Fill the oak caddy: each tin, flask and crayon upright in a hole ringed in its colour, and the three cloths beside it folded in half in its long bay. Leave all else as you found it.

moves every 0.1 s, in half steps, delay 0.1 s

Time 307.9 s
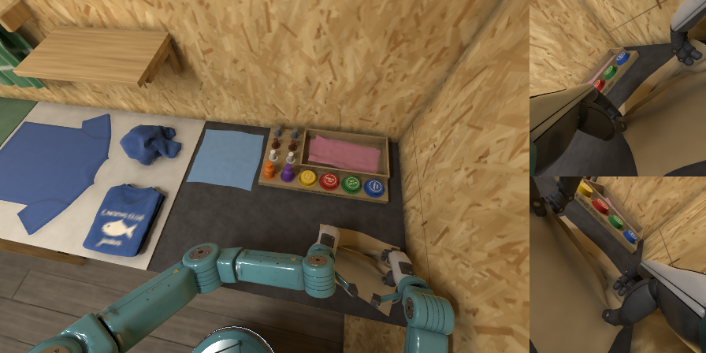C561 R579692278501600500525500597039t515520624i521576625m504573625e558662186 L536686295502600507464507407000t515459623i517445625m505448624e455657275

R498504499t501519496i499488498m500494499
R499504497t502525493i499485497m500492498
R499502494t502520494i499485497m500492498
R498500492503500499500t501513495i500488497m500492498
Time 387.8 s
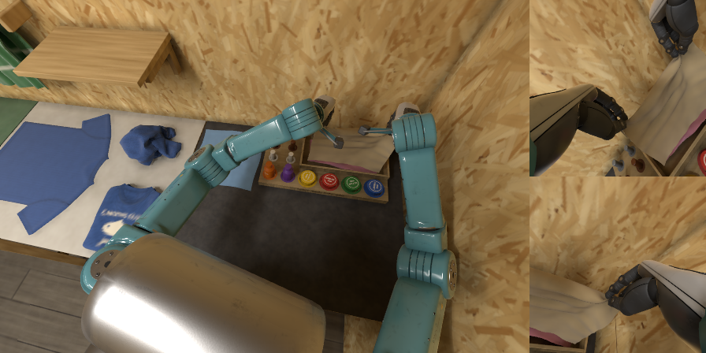C561 R582637361512597521548476584000t516543623i527549625m504549624e577637271 L535637370511597521457524413000t516456622i524447625m505448623e456634334

R500514500 L498514499
R500518500 L498518499
R500518500 L501518498
R502516501 L500518500
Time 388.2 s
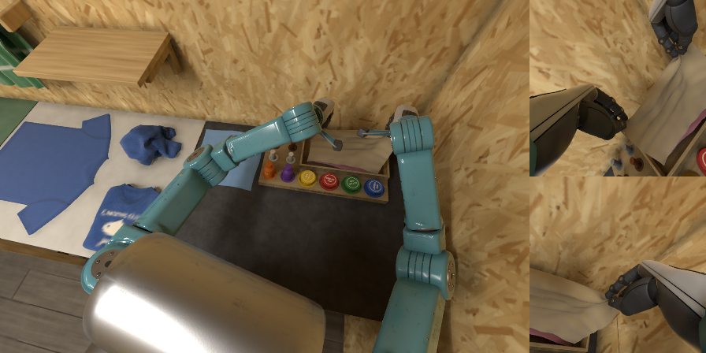C561 R582639361512597521548476584000t516543623i527549625m504549624e577638270 L535639369511597521457524413000t516456622i524447625m505448623e455634334

R502516501 L499518502
R501518506 L500518504502498501500
R502516508501500498500 L502516508
R501516513501498498500 L504516512503498499500
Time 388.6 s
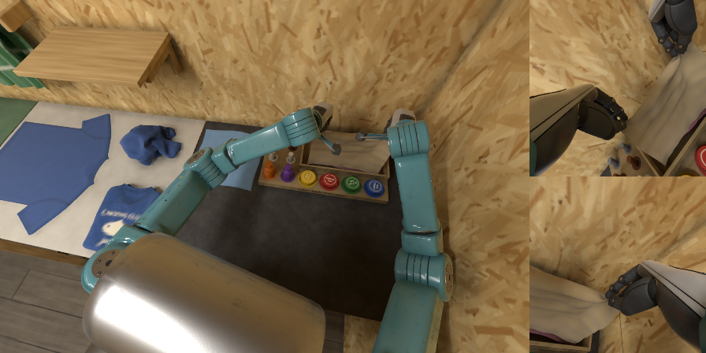C561 R582643361512597521548476584000t516543623i527549625m504549624e577640270 L535643370510597522458524413000t516456622i524447625m505448623e455637334

R502516515503496499500 L504516517
R504518517e501502498 L504518517501498498500
R504518517503498499500 L502518515502498497500
R504518517501498498500 L502518515503498499500
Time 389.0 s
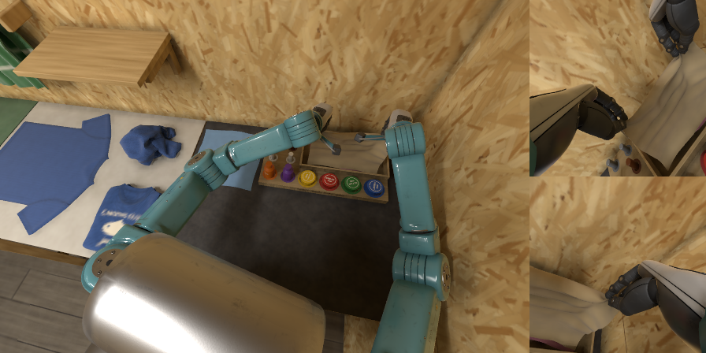C561 R583647365512597523546474585000t516543623i527549625m504549624e577641270 L536647373511597523459526412000t516456622i524447625m505448623e454639334

R502518515501498498500 L503518518503498499500
R503518518503496499500 L504518519
R504520519503496499500 L503520518503498499500
R504522519 L503520518
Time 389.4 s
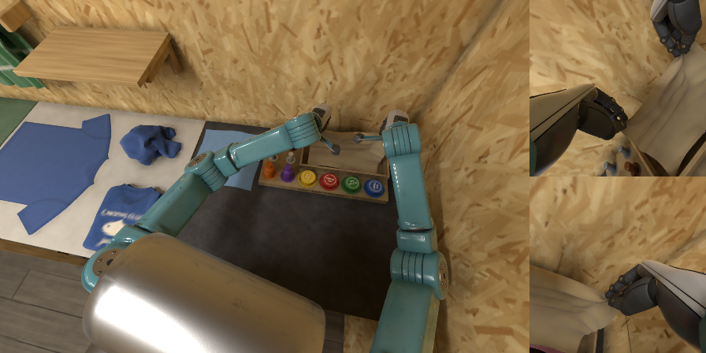C561 R584650368512596524545473585000t516543623i527549625m504549624e576642270 L536651377511596525460527412000t516456622i524447625m505448623e454640333

R504522519501498498500 L504520519501500498500
R503520521503496499500 L505522522501500498500
R503518521503496499500 L503520521
R501512513 L503512511
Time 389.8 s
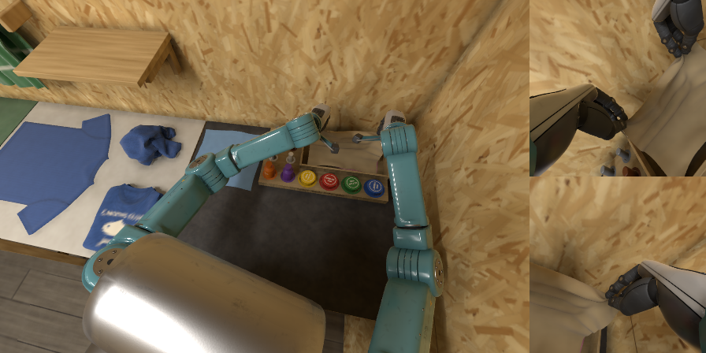C561 R585655373512596526542472586000t516543623i527549625m504549624e574642272 L537655381511596526461528412000t516456622i524447625m505448623e454641333

hold
R500500500 L500500500
hold
hold
hold
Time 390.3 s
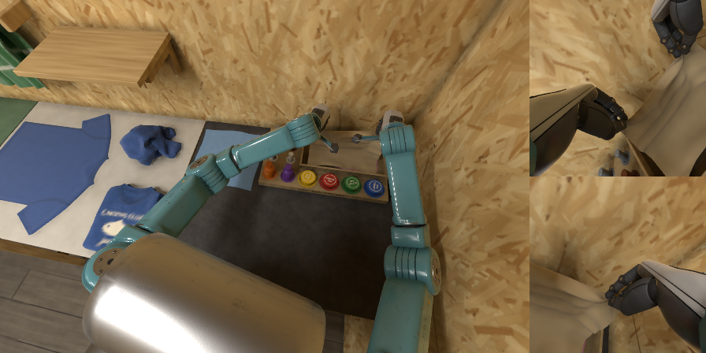C561 R585656374512596526542471586000t516543623i527549625m504549624e573642272 L537657383511596526461529412000t516456622i524447625m505448623e455642332

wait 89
R502508508501500498500 L502508508503500499500
R505518518504498498500 L504518519504500498500
R505522522504496498500 L504522524504498498500
R503522521504496498500 L503520521504498498500
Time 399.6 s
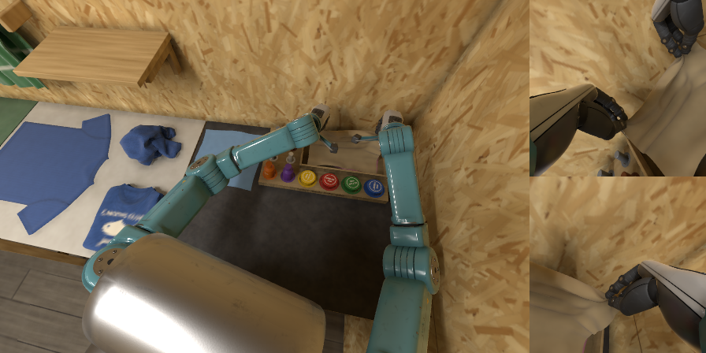C561 R586659377513595528541469586000t516543623i527549625m504549624e572642273 L538659385512595528462531413000t516456622i524447625m505448623e455643332

R503520518504496498500 L503520518
R504520517504498498500 L504522517503500499500
R504520517506498499500 L505522515503500499500
R502520515 L503520514503498499500
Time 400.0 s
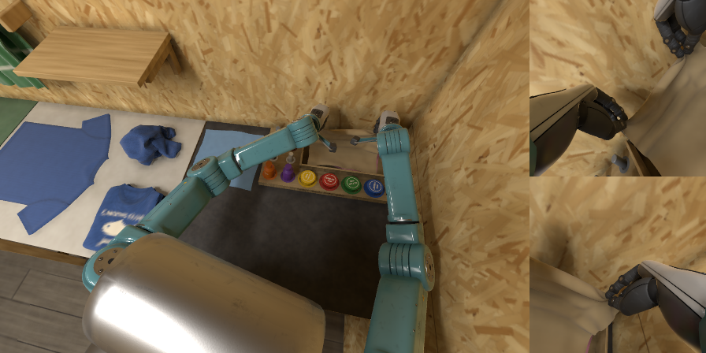C561 R586663381514594531538466586000t516543623i527549625m504549624e570642274 L539663389513595530463533413000t516456622i524447625m505448623e455644331

R501522513503498499500 L503518514
R503520511503498499500 L501520513
R504520509503498499500 L501520513501500498500
R502518508503498499500 L503518511501498498500
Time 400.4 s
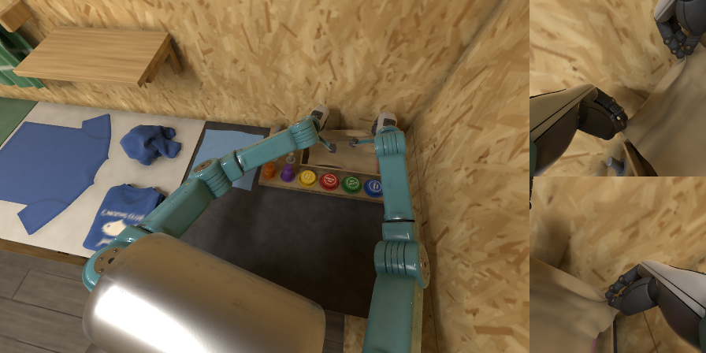C561 R587667384514593533537464586000t516543623i527549625m504549624e568642275 L539668392513594531463533413000t516456622i524447625m505448623e456645330

R500520507501498498500 L501518510
R500520507501498498500 L502520508
R500520507503498499500 L501520506500498500500
R502520504 L502520504
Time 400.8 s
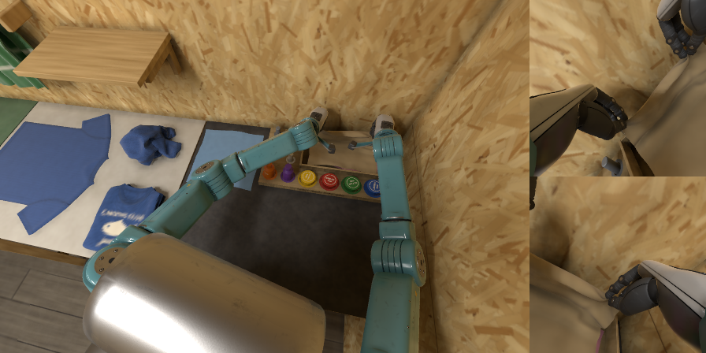C561 R587671385514593534535463586000t516543623i527549625m504549624e567643276 L539671394513594531464534413000t516456622i524447625m505448623e457646330

R502520501500500500500 L502522501
R498520499497500501500 L498522499499500502500
R498522496494500501500 L498522496496500502500
R499522494494500501500 L499520494494500501500e500498500
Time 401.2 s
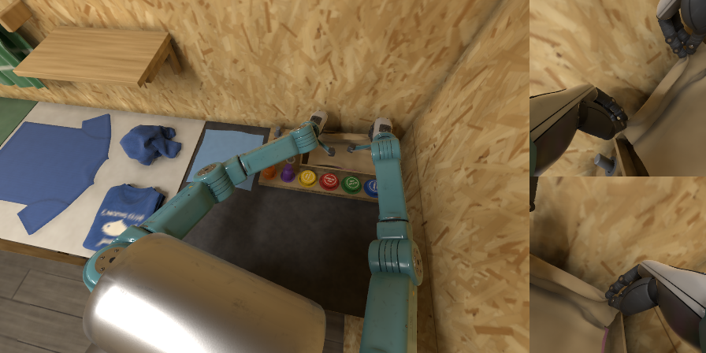C561 R587675386514593534535463586000t516543623i527549625m504549624e565643276 L540676394512594531465533413000t516456622i524447625m505448623e458647329

R500518493493500503500 L500518493494500501500e500498500
R500516493493500503500 L499514494494500501500
R500514493493502503500 L498516492493502503500
R498514492493502503500 L499514490493502503500
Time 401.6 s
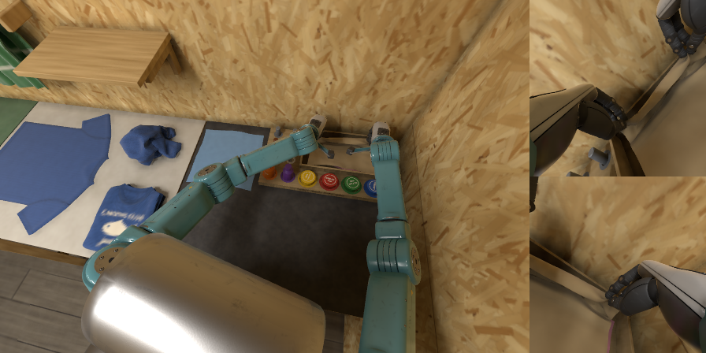C561 R587680384512595529536469588000t516543623i527549625m504549624e565643276 L539680393511596527464529411000t516456622i524447625m505448623e458647328

R497512489493502503500 L497514489493502503500
R499512487492502505500 L497512489493502503500
R499512487491502504500 L497512489493502503500
R499512487492502502500 L497512486493502503500
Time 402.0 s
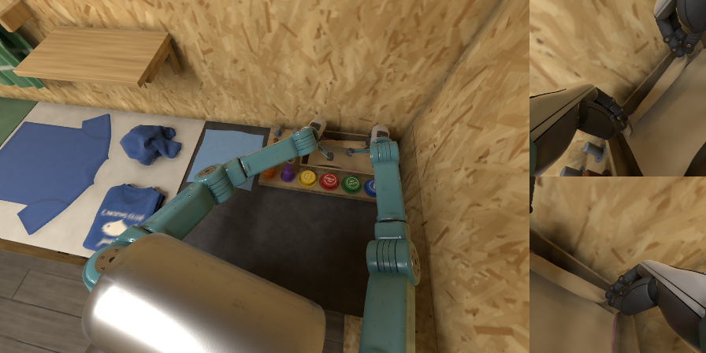C561 R586682382510596525538473589000t516543623i527549625m504549624e565644276 L539683391509597523462525411000t516456622i524447625m505448623e458648328

R497510489493500503500 L497510486
R499510487493502503500 L499508487496500502500
R497508486493502503500 L497510486493500503500
R497508486493502503500 L497508486493502503500
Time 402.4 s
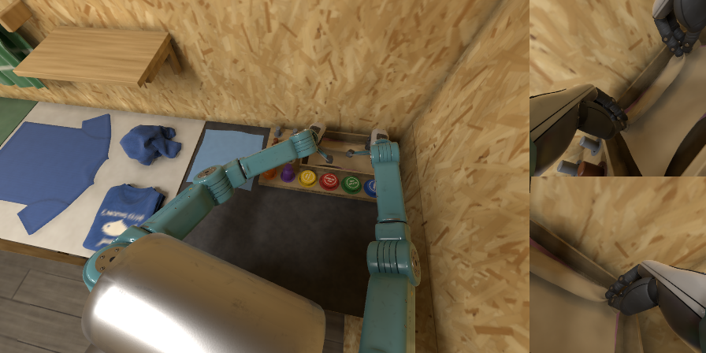C561 R586685378508598519539480590000t516543623i527549625m504549624e565645275 L538685387508598518461520410000t516456622i524447625m505448623e457649328

L498504492
R499502497497500501500 L499502497
hold
hold
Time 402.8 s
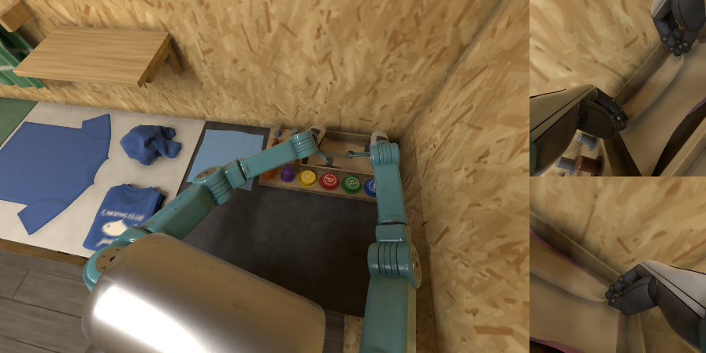C561 R585686377507598516540483590000t516543623i527549625m504549624e566646275 L538686386507598516460518410000t516456622i524447625m505447623e457650328

hold
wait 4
R499500497499500502500 L499502497497500501500
R500502493496502502500 L499502494496500502500
R499504490496502502500 L500504493496500502500
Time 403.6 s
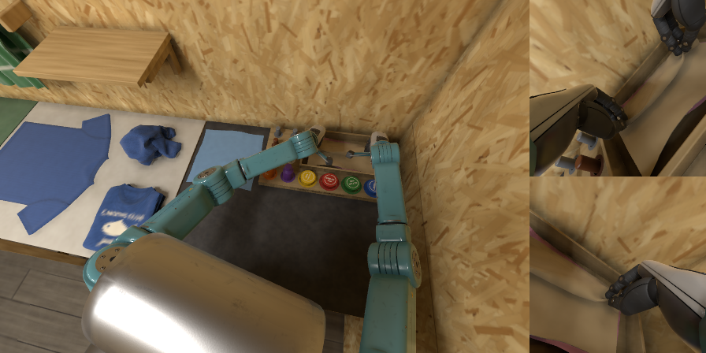C561 R585686376506599514541484590000t516543623i527549625m504549624e566645275 L538687385506599515460516410000t516456622i524447625m505447623e457650328

R498506492496502502500 L500504493496500502500
R498506492494502501500 L498504492494500501500
R498504492 L498502492494500501500
R499502494497500501500 L499502494
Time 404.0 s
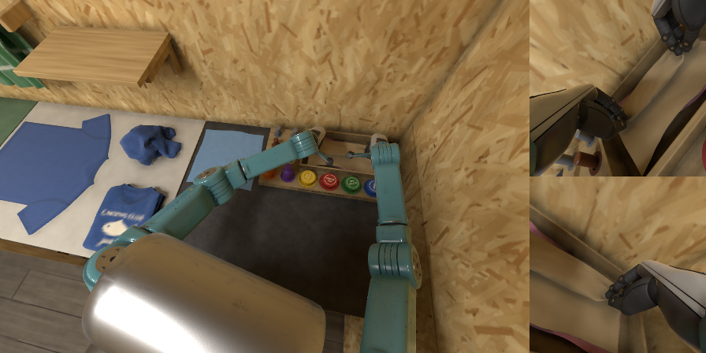C561 R585687374506599512542487590000t516543623i527549625m504549624e566646274 L537687383505599511460512409000t516456622i524447625m505447623e457650328

hold
hold
hold
Rt502520491i492488494m501495497 Lt502483492i496512494m500503499
R499498497499500502500t500507497i494497498m501504500 L499500497t501496498i497503498m499497501
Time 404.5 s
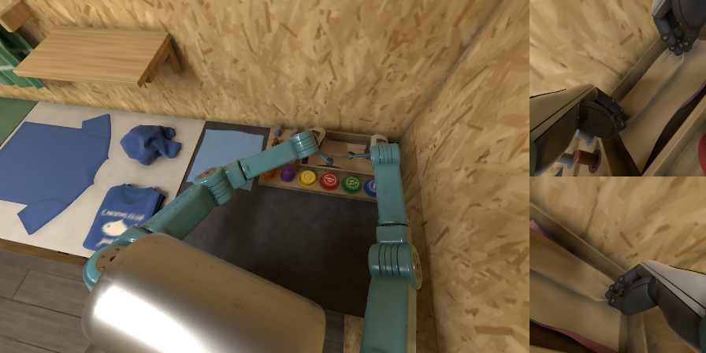C561 R585687374505599511542488590000t516543623i527549625m504549624e566646274 L537687383505599511460512409000t516456622i524447625m505447623e458650327

Rt500491501i496512501m500512501 L499500497499500502500t500510501i498493500m499490502
R500500496t501485502i500512500m500515501 L499500497t500516503i499489501m500488503
R500502496497500501500t501483502i499513500m500513501 L499500497497500501500t501517503i499489501m500490502
R500500496t500490501i500507500m500506501 L499500494t500510502i500493501
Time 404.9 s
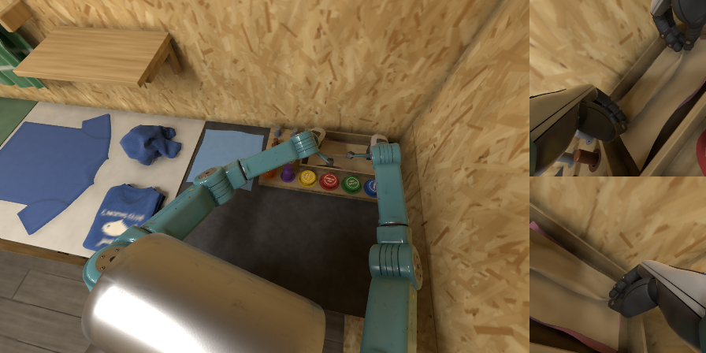C561 R585687373504599510542489590007t515537624i521559626m504560625e567647274 L537687382504599510460511409008t515463623i521440625m504439625e458650327

R499498497t500497500m500502500 L498500496497500501500t500503500i500498500m500499500
R499500497497500501500 L499500497
R499500497m500499500 L499498497i500501500
L499498497499500502500
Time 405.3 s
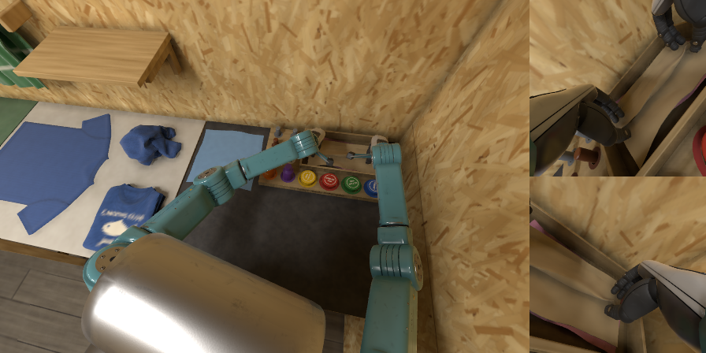C561 R585687372504600508542491590023t515528624i521566626m504566625e567646274 L537687381504600509460510409022t515472624i521434625m504435626e457650327

R499500497 L499500497
hold
hold
hold
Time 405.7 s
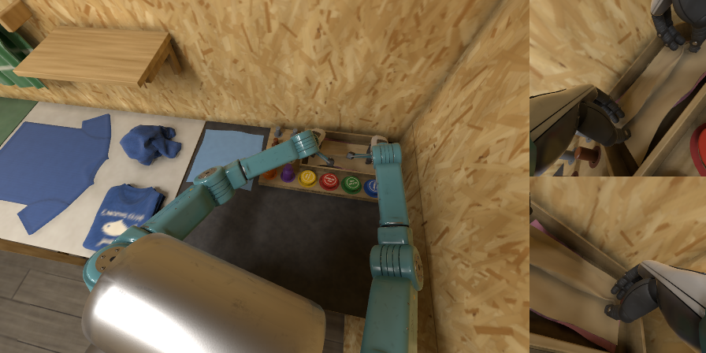C561 R584687372504600508542491590022t515528624i521566626m504565626e567647274 L537687381503600508460509409022t515472624i521435625m504435626e458649327

R501498506497498501500t500495500i500505500m500506500 L502498504497496501500t500506500i500494500m500494500
R502496508496496502500t500491500i500509500m500509500 L503496507496494502500t500509500i500491500m500491500
R503494511496496502500 L502496508496494502500
R502496508494496501500i500504500 L500496507496494502500
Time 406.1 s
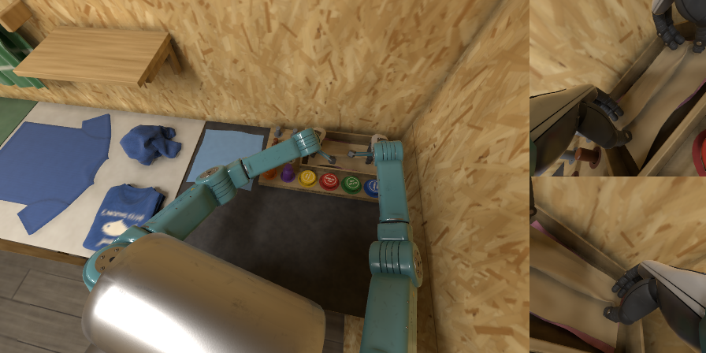C561 R585687373503600506540494591037t515521624i521573626m504573626e565643276 L537687382502600506463506407037t515479624i521427626m504427626e460648327

R502498508494496501500 L500498507496494502500
R502502508 L501500506496494502500
R500504507497498501500 L501504506496494502500
R501504506494498501500 L501504506496496502500
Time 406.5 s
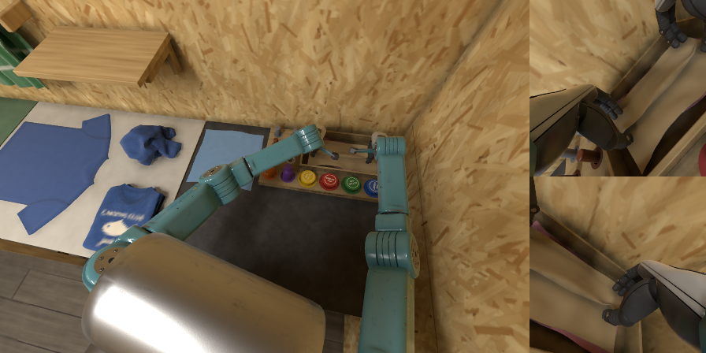C561 R585687375502600503538497592040t515519624i521574626m504574626e562636280 L537687383500600503467503406040t515481624i521426626m504426626e463645326

R501502503e482466517 L502502504497498501500
Re499496502
hold
L500500500
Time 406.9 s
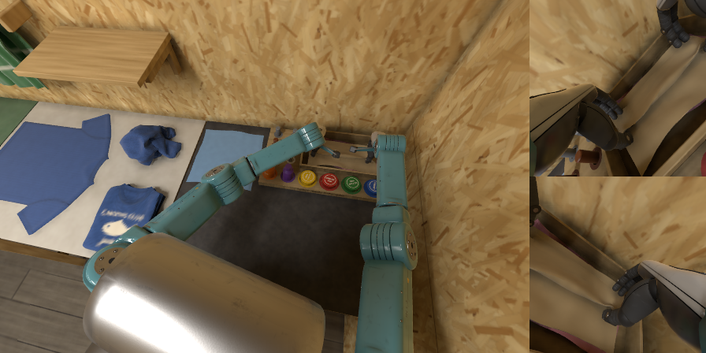C561 R585687375501600501538499593040t515519624i521574626m504574626e559632282 L538687384499600502468501405040t515481624i521426626m504426626e465644326

hold
hold
R500504500 L500504500
R500506500e493494503 L500508500
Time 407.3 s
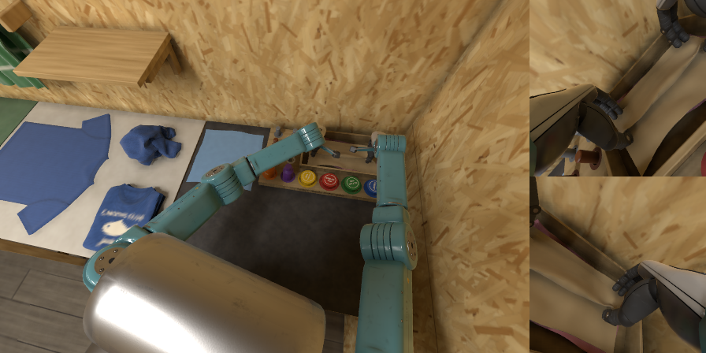C561 R585687375501600501538499593040t515519624i521574626m504574626e559632282 L538687384500600502468502405040t515481624i521426626m504426626e464645326

R500508500e491490504 L500508500
Re492490505 L500506500
R500504500
R500502500
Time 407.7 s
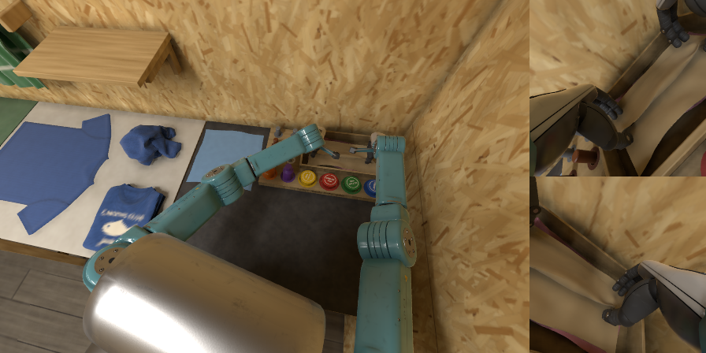C561 R585688375501600501538499593040t515519624i521574626m504574626e557630283 L538689384499600502468502405040t515481624i521426626m504426626e465645326

L500500500
hold
Lm500500499
hold
R500502500e496494502 L500504500
R499504497 L501504498499500502500
R499502497499500502500e515514491 L500502496
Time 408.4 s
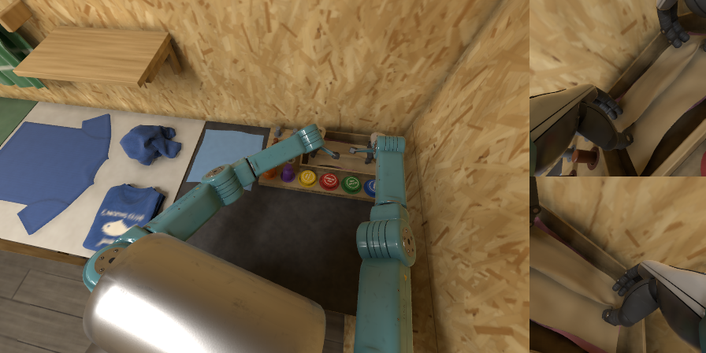C561 R585689375501600501538499593040t515519624i521574626m504574626e557630283 L538689384499600502468502405040t515481624i521426626m504426625e465645326

R500502496e528530485 L499502494m500500501
R502504494e530530483 L499504494
R499500494e525522483 L499502494
R498502492e521518485 L498502492
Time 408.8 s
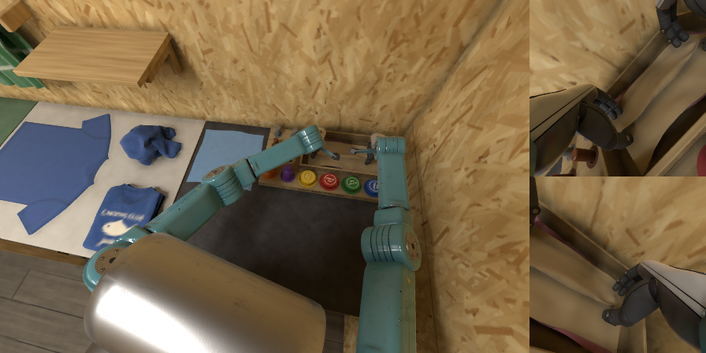C561 R585689374501600501538499593040t515519624i521574626m504574626e562635280 L538689383499600502468501405040t515481624i521426626m504425625e464646326

R498502492e518516486 L498502492
R498502492m500500499 L498502492
R497502489 L498502492
R499500490 L496502491
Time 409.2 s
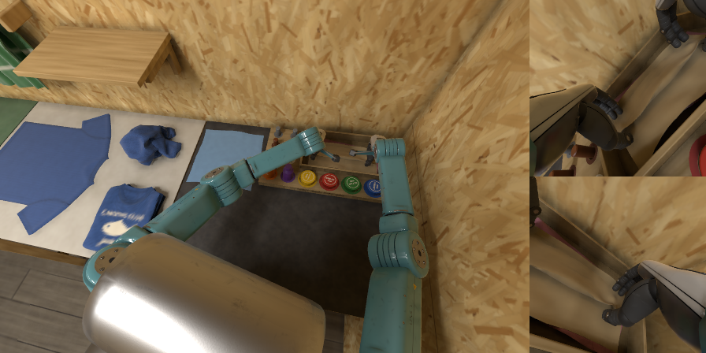C561 R584689372501600501538499593040t515519624i521574626m504574625e566639277 L537689381499600502468501405040t515481624i521426626m504425625e463647326

R498500492 L498502492
hold
Rm501501501
hold
